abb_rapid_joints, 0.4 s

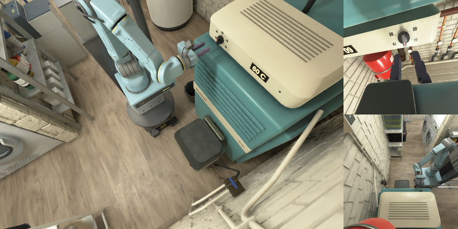R joints 7 6 26 133 77 89 13, 369 290 998, 1 100 0, -100 1 0, 23. Torso joints 304. Base. Camera 755 -17 1507, -40 9 -91, 51 85 -14
MoveAbsJ [6.9,6.3,26.3,132.8,77.3,88.9,13.0], vmax, fine, tool0;
g_MoveTo 23.4;
Set_torso [304.3];
Set_base [0.0,0.0,0.0];

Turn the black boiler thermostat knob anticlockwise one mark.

MoveAbsJ [5.7,7.0,26.8,132.4,79.1,87.2,13.0], vmax, fine, tool0;
